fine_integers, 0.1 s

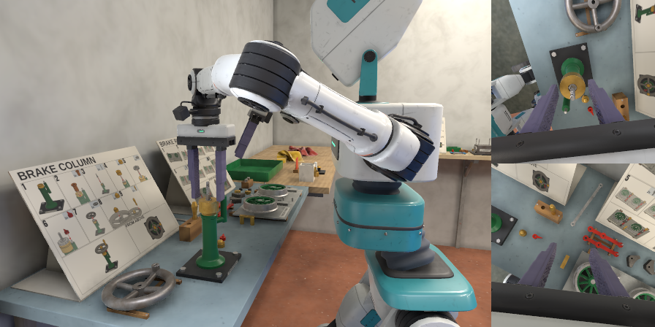R 429 -158 1059, 41 9 -91, 21 -98 0, 60. L 447 150 1004, 0 0 -100, 98 -20 0, 55. Camera 226 901 1219, 17 -97 -18, -99 -17 -1
42858,-15839,105942,-30057,-3177,-6640,6006,44719,14960,100430,24357,19790,-12,5462

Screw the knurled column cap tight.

42855,-15836,105927,-30059,-3180,-6639,6006,44689,14979,99071,20348,23909,-14,4062
